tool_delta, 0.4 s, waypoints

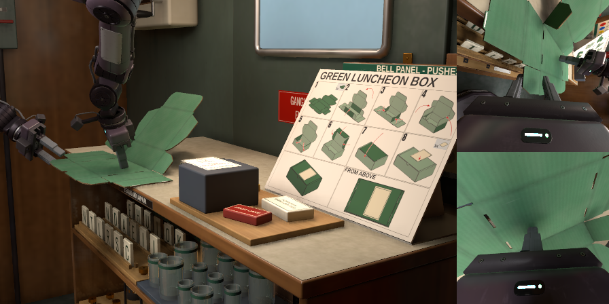R -274 294 1438, 10 92 38, -39 -32 87, 0. L -473 301 1537, 82 51 -26, 33 -79 -52, 41. Base. Camera 1161, 0 18 98, 100 0 0

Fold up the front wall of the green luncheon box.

R502498504500500500501 L501517502500500500460 B500500500
